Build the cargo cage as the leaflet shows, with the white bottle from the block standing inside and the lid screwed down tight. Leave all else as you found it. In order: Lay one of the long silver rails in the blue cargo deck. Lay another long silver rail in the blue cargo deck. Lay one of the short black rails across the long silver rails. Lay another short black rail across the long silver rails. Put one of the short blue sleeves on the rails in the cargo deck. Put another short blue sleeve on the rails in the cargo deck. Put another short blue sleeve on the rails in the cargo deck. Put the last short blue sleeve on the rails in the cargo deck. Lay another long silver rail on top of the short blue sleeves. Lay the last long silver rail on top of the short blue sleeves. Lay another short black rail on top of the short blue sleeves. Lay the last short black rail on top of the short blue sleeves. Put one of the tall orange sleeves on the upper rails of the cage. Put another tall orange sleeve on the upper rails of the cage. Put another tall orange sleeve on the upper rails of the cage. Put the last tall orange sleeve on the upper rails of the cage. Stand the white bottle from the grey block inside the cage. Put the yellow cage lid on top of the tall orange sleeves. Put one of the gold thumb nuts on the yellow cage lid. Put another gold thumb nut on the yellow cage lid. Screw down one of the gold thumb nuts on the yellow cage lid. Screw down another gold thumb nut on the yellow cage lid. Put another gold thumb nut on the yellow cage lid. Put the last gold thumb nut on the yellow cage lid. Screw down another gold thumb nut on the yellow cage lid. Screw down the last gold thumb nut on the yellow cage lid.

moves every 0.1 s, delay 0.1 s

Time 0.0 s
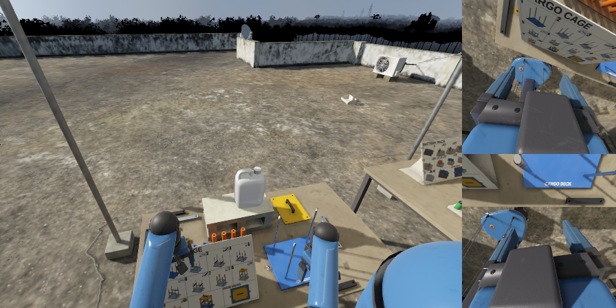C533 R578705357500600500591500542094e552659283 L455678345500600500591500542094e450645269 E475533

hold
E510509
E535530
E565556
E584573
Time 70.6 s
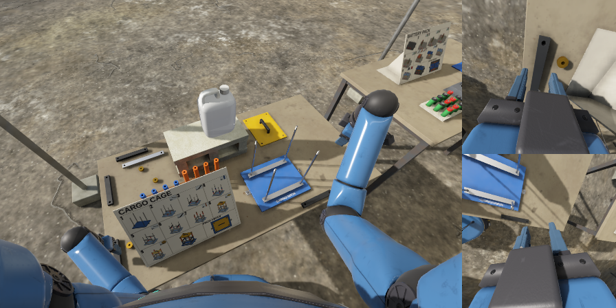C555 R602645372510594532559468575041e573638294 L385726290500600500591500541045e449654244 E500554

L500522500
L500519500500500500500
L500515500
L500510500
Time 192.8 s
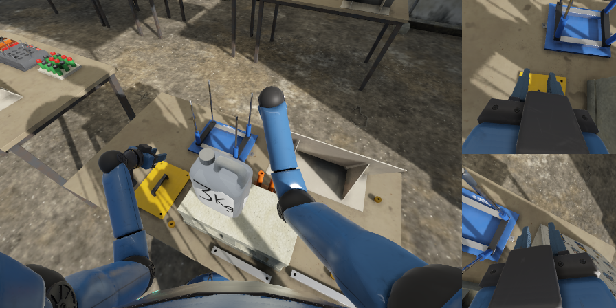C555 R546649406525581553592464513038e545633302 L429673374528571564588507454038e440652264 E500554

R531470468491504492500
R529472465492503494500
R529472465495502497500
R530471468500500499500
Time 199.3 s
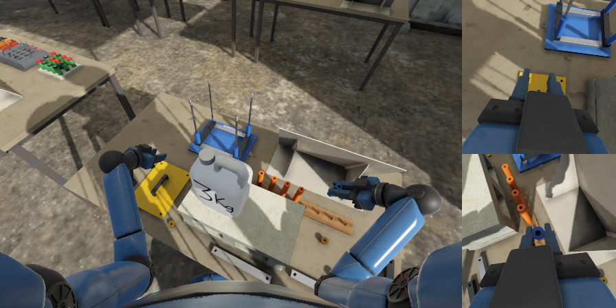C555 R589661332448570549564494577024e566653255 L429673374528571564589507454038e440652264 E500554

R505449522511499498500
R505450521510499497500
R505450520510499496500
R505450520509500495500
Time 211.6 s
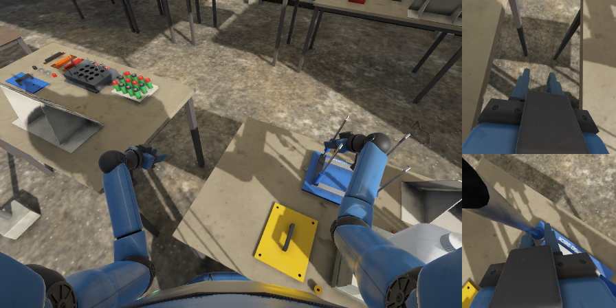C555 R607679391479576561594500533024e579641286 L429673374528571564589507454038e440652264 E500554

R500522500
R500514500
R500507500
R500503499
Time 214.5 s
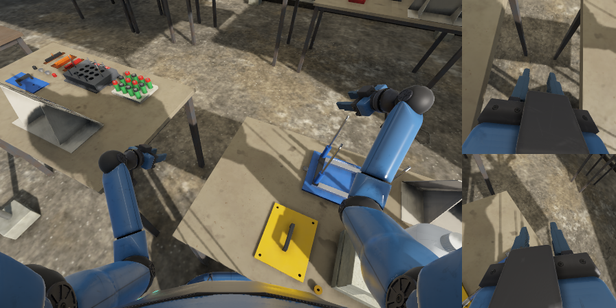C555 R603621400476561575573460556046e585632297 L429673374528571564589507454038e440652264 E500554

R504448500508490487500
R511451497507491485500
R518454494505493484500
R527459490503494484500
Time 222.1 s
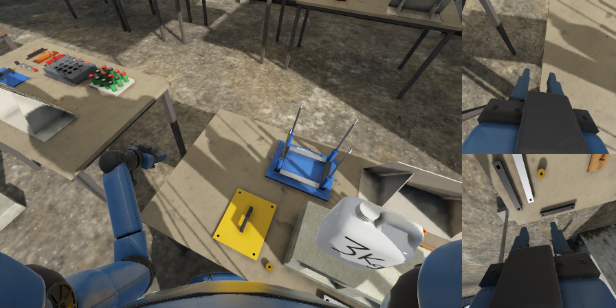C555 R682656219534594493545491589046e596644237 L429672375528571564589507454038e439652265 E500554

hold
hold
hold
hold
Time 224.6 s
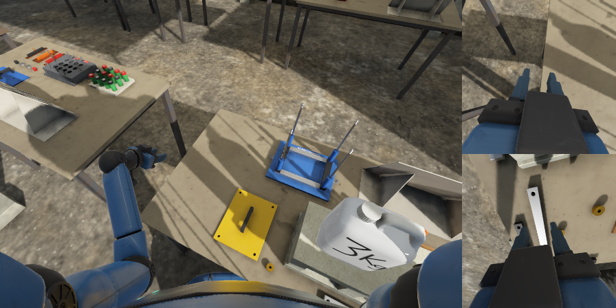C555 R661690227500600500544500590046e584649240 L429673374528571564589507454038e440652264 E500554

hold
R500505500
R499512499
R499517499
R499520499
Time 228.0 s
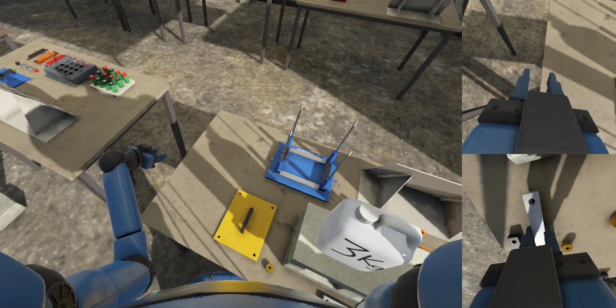C555 R660707227500600500544500590024e582651240 L429672374528571564589507454038e440653264 E500554

R500474500e500479500 L499476500e500479501
R500472500e500479500 L500474500e500479501
R500476500e500480500 L500476500e500479501
R500479500e500480500 L500479500e500480500
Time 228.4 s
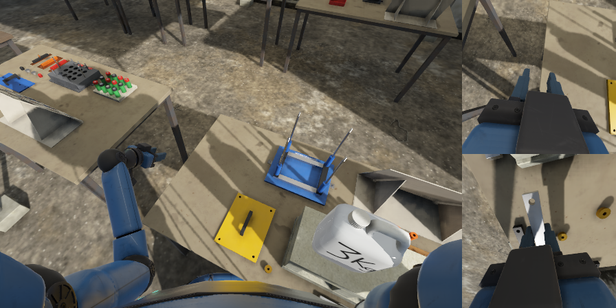C555 R661705227500600500544500590024e582651240 L429671374528571564589507454038e440653265 E500554

R500479500e500480500 L500480500e500480500
R500480499e499480500 L500481500e500480499
R500480499e499480500 L499481500e500480500
R500479500e499480500 L499480499e500480500
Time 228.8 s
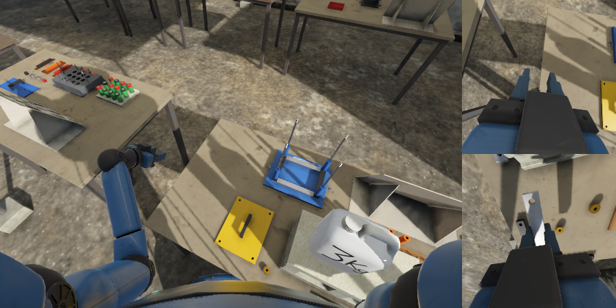C555 R660705226500600500544500590024e582651240 L429671374528571564589507454038e440653265 E500554

R500479500e499480500 L500480500e500480500
R500479500e499480500 L500480500e500480500
R500480500e499480500 L500481500e500480500
R500480500e499480500 L500480500e500480500
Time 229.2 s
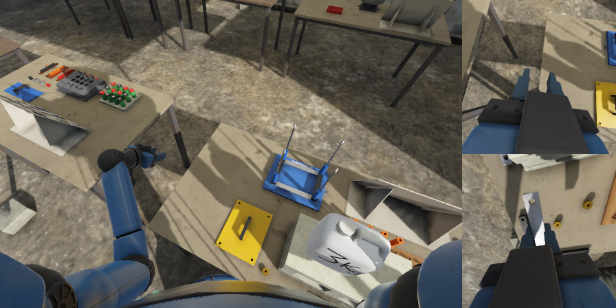C555 R660705227500600500544500590024e582651240 L429671374528571564588507454038e440653265 E500554

R500479500e499480500 L500480500e500480500
R500478500e499480500 L499479500e500480500
R500479500e499480500 L499480500e500480500
R500480500e499480500 L500481500e500480500
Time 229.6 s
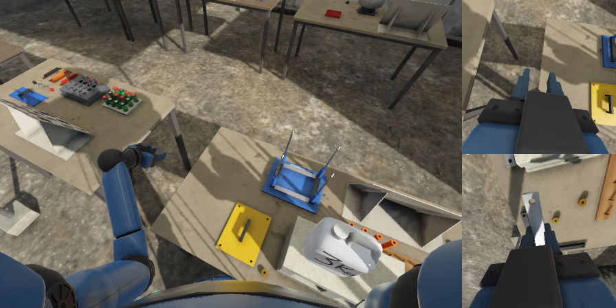C555 R661705227500600500544500590024e582651240 L429671374528571564589507454038e440653265 E500554

R500479500e499480500 L500480500e500480500
R500479500e499480500 L500480500e500480500
R500481500e499480500 L500482500e500480499
R500485500e499480500 L500486499e501480498
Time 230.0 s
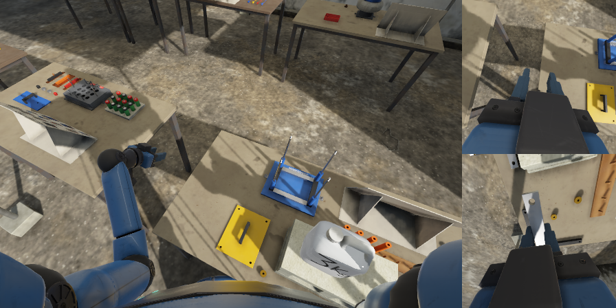C555 R661705227500600500544500590024e582651240 L429671374528571564589507454038e440653265 E500554

R500490499e499486500 L500491499e501486498
L499496500
R499498500
hold
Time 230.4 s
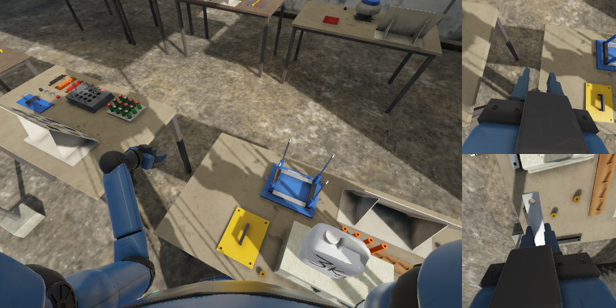C555 R661707227500600500544500590024e582650240 L429673374528571564588507454038e440652264 E500554

L500499500
hold
R500498501
R500496510499500501500
R500494520499500503500
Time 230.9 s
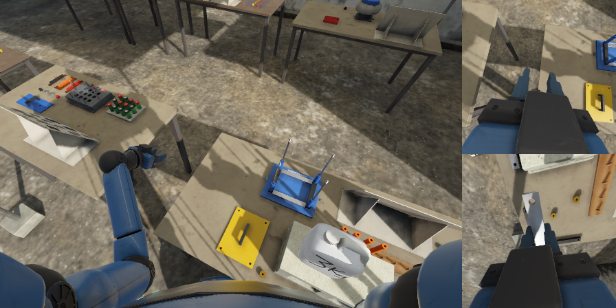C555 R660707227500600500544500590024e582650240 L429673374528571564589507454038e440652264 E500554

R500492528499500505500
R499491534498501506500
R497490539498502506500
R495488544498502506500
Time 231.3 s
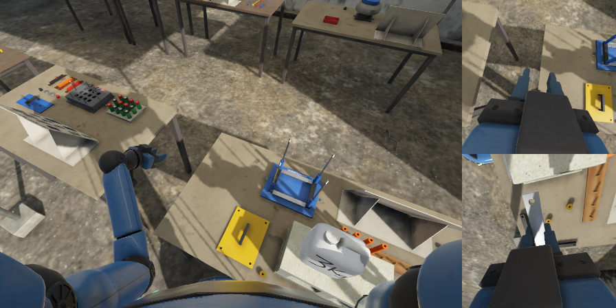C555 R660704236494600499544504590024e585649243 L429673374528571564589507454038e440652264 E500554

R493486548499502505500
R491486550500503505500
R491486551502504504500
R491486552504504503500
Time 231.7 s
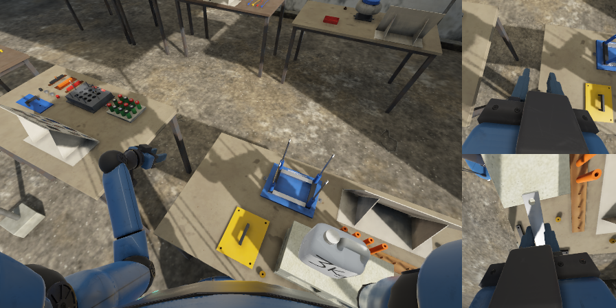C555 R657699259484599496547511588024e588648250 L429673374528571564589507454038e440652264 E500554

R491486553505503502500
R493487554506502501500
R494487554505501500500
R493487553504500500500
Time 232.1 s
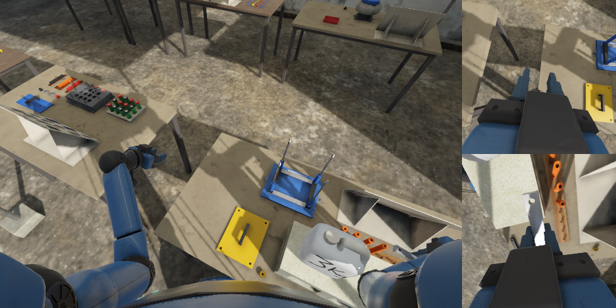C555 R654693282481598503551507586024e590647256 L429673374528571564589507454038e440652264 E500554

R491487552501500499500
R490487551499499498500
R488488550497499498500
R485488549496499497500
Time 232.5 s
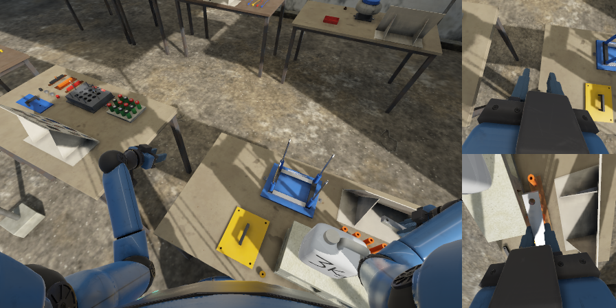C555 R650689303482598505551505586024e591644265 L429673374528571564589507454038e440652264 E500554

R482489547495499496500
R478490545495500495500
R474489544495501494500
R471490542496501494500
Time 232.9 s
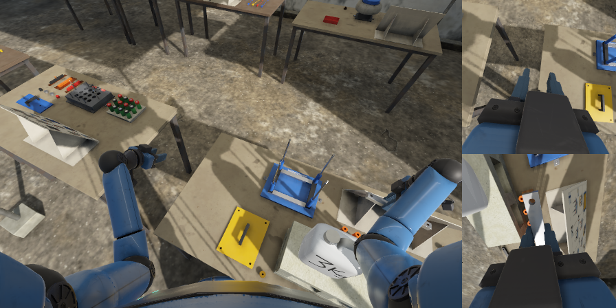C555 R642684327488599497550509586024e591641276 L429673374528571564589507454038e440652264 E500554

R468491540497502495500
R464493537497502495500
R461494534498502495500
R458495531498502496500
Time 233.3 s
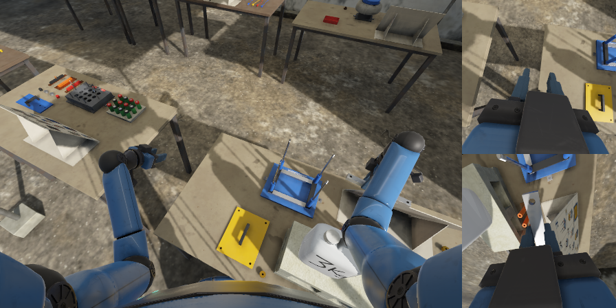C555 R628680344496599491553510584024e585639286 L429673374528571564589507454038e440652264 E500554

R456497528499501497500
R454499525499500498500
R452500523500499499500
R452501522500498500500
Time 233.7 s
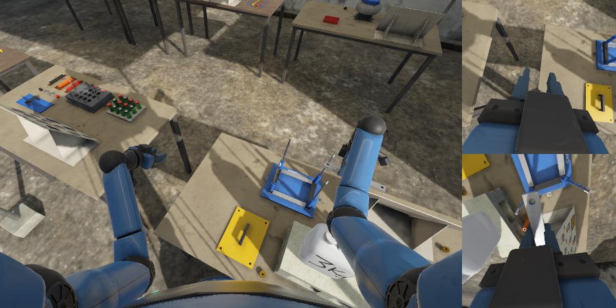C555 R609679357501599489555509583024e576638292 L429673374528571564589507454038e440652264 E500554

R454502523502496501500
R457503525504495501500
R462503523505495500500
R466503520505496500500
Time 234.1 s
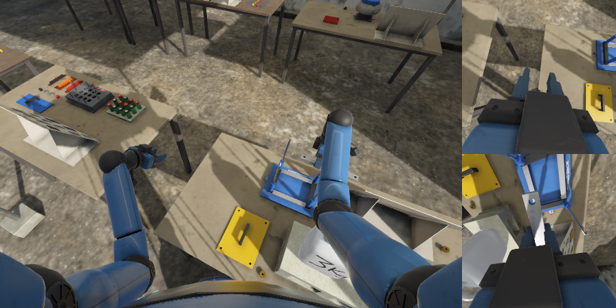C555 R588681368501600491551507586024e568637297 L429673374528571564589507454038e440652264 E500554

R471502517504496501500
R475501514503496501500
R481501510503497501500
R485500507
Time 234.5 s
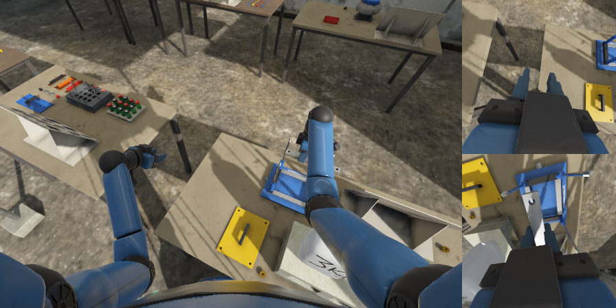C555 R575682376501600497545502589024e563636299 L429673374528571564589507454038e440652264 E500554

R490500505501499500500
R495499503501499500500
R498499500
hold
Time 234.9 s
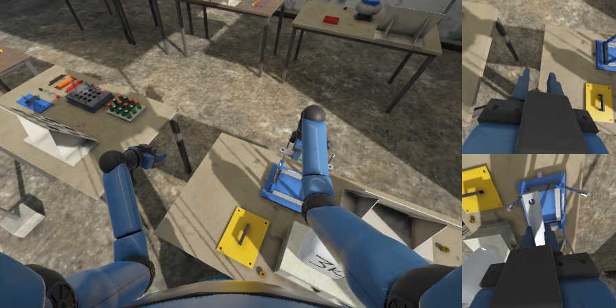C555 R570683378500600500543500590024e561635300 L429673374528571564589507454038e440652264 E500554

hold
hold
hold
R499499495
R498500490
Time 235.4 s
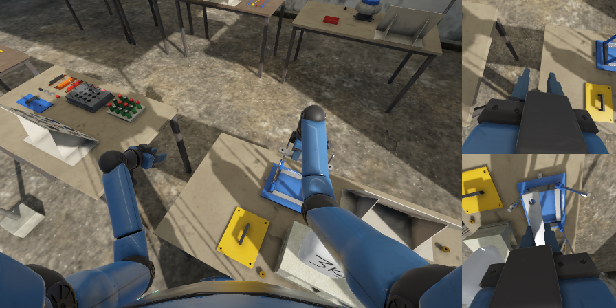C555 R570683378500600500543500590024e561636300 L429673374528571564589507454038e440652264 E500554

R497500486
R497500483
R496500482
R496500483
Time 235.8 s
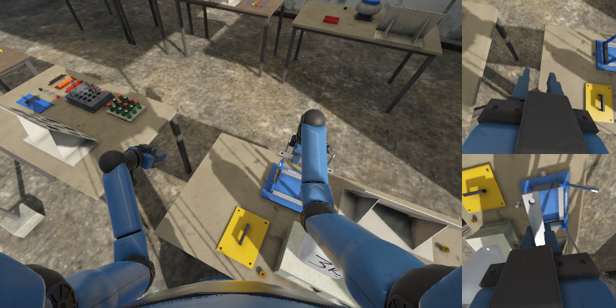C555 R569683373500600500543500590024e561639295 L429673374528571564588507454038e440652264 E500554

R497500486
R498500490
R499500493
R499500496
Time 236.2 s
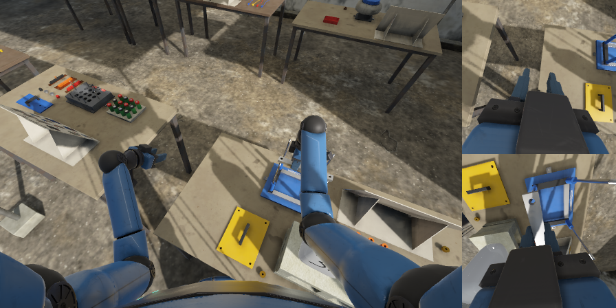C555 R568683367500600500543500590024e560643289 L429673374528571564588507454038e440652264 E500554

R499500498
R500500499
R500501500
R500502500
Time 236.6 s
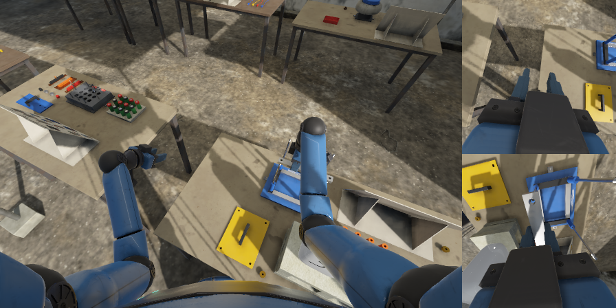C555 R567684366500600500543500590024e560643288 L429673374528571564589507454038e440652264 E500554

R500503500
R500504499
R500504499
R500503500
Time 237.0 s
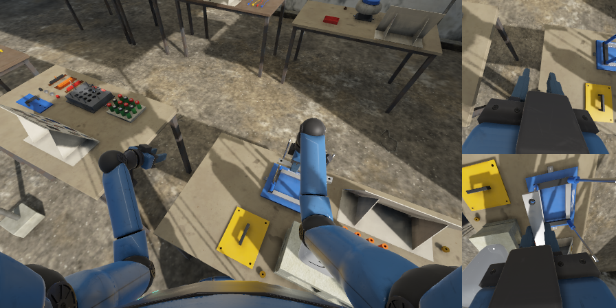C555 R567685366500600500543500590024e560643288 L429673374528571564589507454038e440652264 E500554

R500501500
hold
hold
R500506500
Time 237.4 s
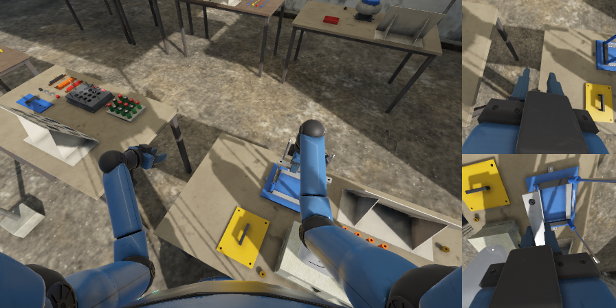C555 R567687366500600500543500590024e560643288 L429673374528571564589507454038e440652264 E500554

R500513500
R500521499
R500528499
R500537499
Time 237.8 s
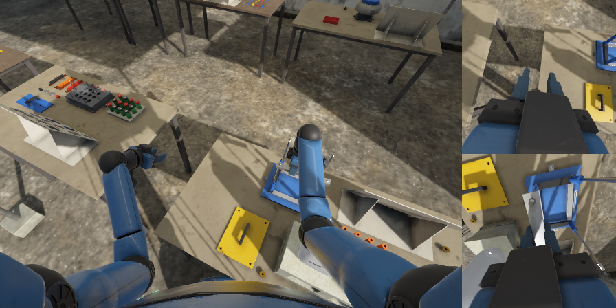C555 R568694366501600499543500590023e560644287 L429673374528571564589507454038e440652264 E500554

R500550500
R501552500
R500548500
R500541499
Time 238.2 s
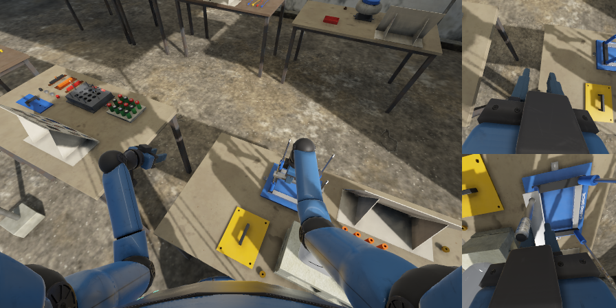C555 R567713366499600499544501590024e559644286 L429673374528571564589507454038e440652264 E500554

R500535499
R500529499
R500523500
R500515500
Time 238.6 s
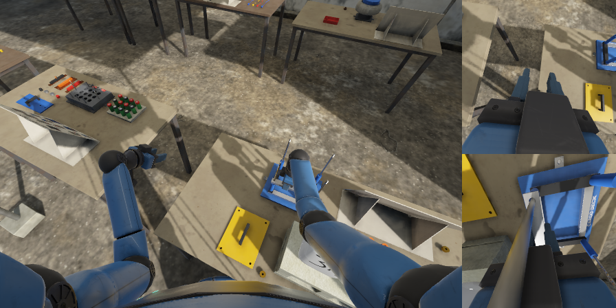C555 R567728366500600500543500590024e560642291 L429673374528571564589507454038e440652265 E500554

R500508500
hold
R501502499
hold
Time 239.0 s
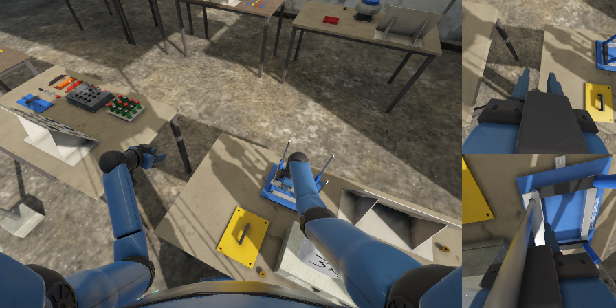C555 R567731366499600500543500590024e560640293 L429673374528571564589507454038e440652265 E500554

hold
R500500500500500500500
hold
hold
hold
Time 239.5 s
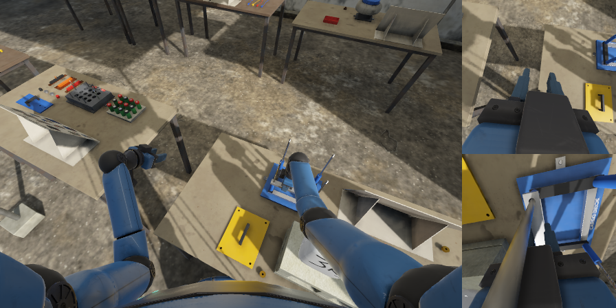C555 R567731366498600501543500590024e560640293 L429673374528571564588507454038e440652264 E500554

R500499500500500500500
hold
R500499500
hold
R500499500500500499517
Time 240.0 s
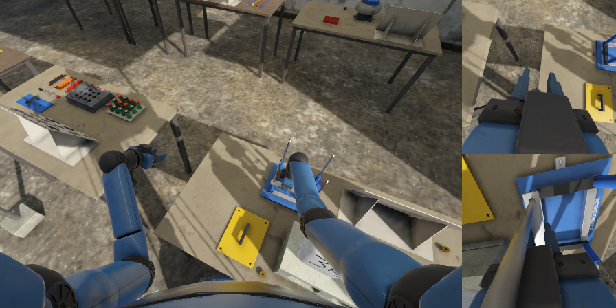C555 R567731366498600501543500590024e560641292 L429673374528571564589507454038e440652264 E500554

R500499500500500500500
hold
hold
hold
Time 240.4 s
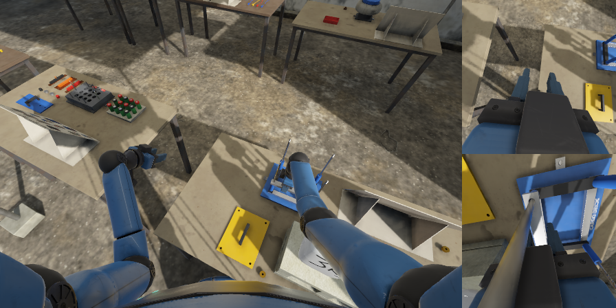C555 R567731366498600501543500590040e561640293 L429673374528571564589507454038e440652264 E500554

hold
L500500500500500500496
R501495499500500498500 L496498499500498500500
R501486499 L490496498499495501500
R501476499499501499500 L484493497498492501506
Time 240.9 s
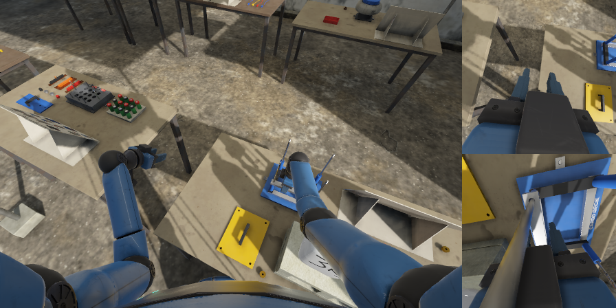C555 R567730366499600501543500590041e560641292 L429672374527571565589507455038e440652264 E500554

R500467499 L479490496498489501514
R500459500 L475488495499486502500
R500454499 L473487494499484502495
R502451500500500499500 L472486492499483502500
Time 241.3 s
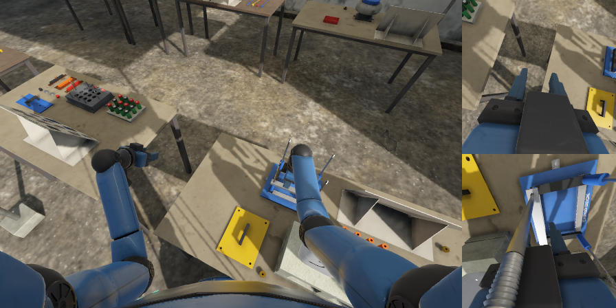C555 R568716366500600500544500590041e560644287 L420669373515573566595508470048e440652264 E500554

R505451501500501499500 L471485491499483501500
R515457505501503500500 L472486491500484501500
R529466510502506500500 L476487492501486501500
R539473512503508499500 L481489493501488501500
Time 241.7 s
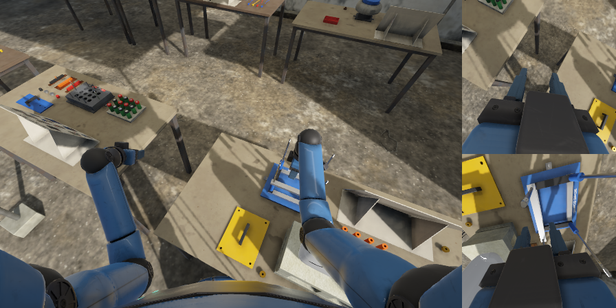C555 R571696367501600502546498589041e561644287 L407662369497574567599509494048e439652263 E500554

R543477512504509499500 L486491494501491501500
R545479509504509499500 L491493496500494501500
R546479507504509499500
R543480505504509498500
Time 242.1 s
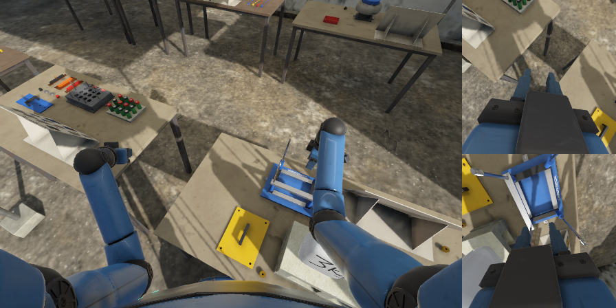C555 R589685372502600507557493582041e567641291 L401658366486573567599510509034e439652263 E500554

R538482503504508498500
R532485502503506499500
R526488501502505499500
R516492500
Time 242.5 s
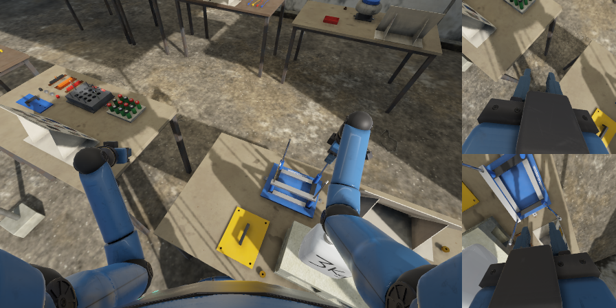C555 R606677373505599512566488574041e574637294 L400658366486573566599511509034e439652263 E500554

R506497500501501499500
hold
hold
hold
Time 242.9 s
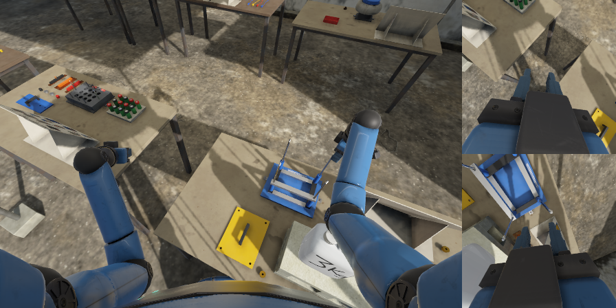C555 R610675373507599513568486572041e576637294 L400658366486573566599511509034e439652263 E500554

R500499499
hold
hold
R500500500
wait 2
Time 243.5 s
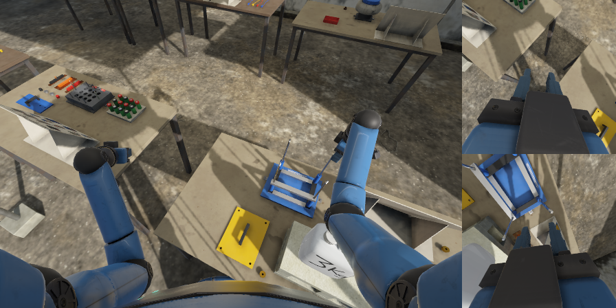C555 R610675373507599513568486572041e576637294 L401658366486573566599511509034e439652263 E500554

hold
B500500496
B500499488
B500499481
B500498474
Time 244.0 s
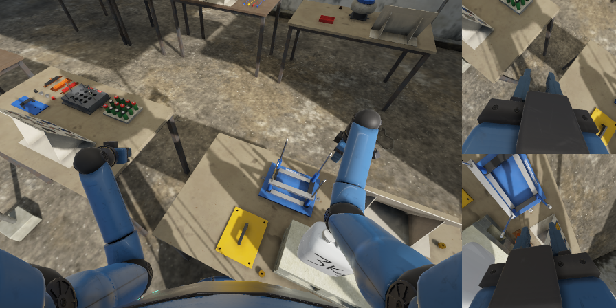C555 R610675373507599513568486572041e576637295 L401658366486573566599511509034e439652263 E500554

B500498466
B501497459
B501497453
L501500500 B500497447
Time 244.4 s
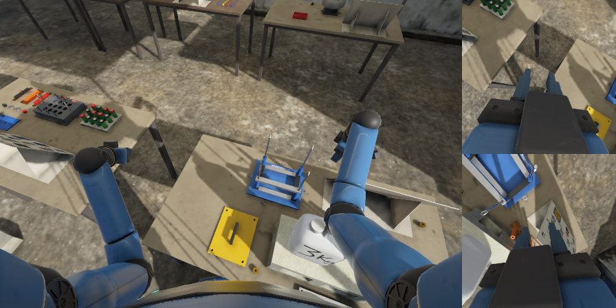C555 R610675373507599513568486572041e576637294 L401658366486573566599511509034e439652263 E500554

B500497441
B500496436
B500495432
B500495428
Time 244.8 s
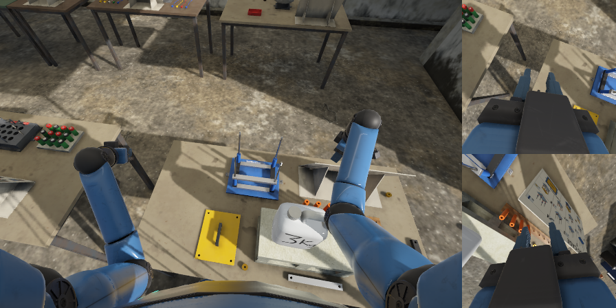C555 R610675373507599513568486572041e574637296 L401658366486573566599511509034e438652261 E500554

B501495424
B501495421
B500495420
B500495419
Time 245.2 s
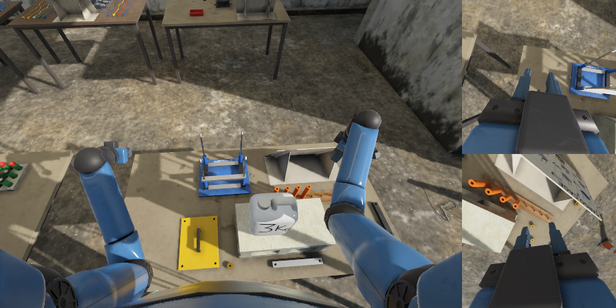C555 R610675373507599513568486572041e574637296 L401658366486574566599511509034e437652261 E500554

B500495418
B500495417
B500495418
B501495420
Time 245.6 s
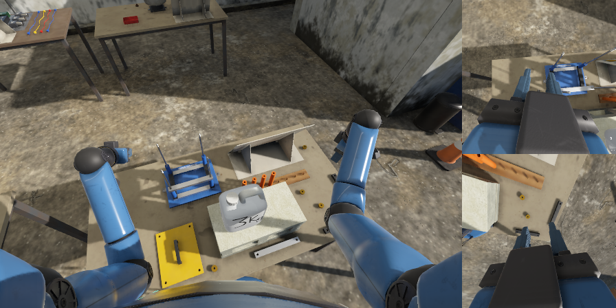C555 R610675373507599513568486572041e574637296 L401658366486574566599511509034e437652261 E500554

B501495422
B500495426
B500495429
B500496433
